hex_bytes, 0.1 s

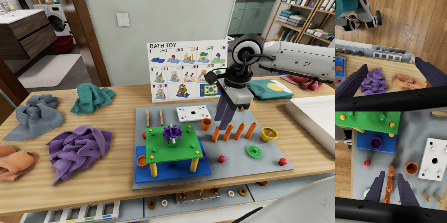R 191 394 366, -1 100 0, -12 0 99, 34. L -407 166 20, 0 100 0, -91 0 -41, 128. Base. Head -24 43. Camera 520, 0 68 73, 100 0 0

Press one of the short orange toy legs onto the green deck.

800800800800800800BB2800800800800800800000800800800800800
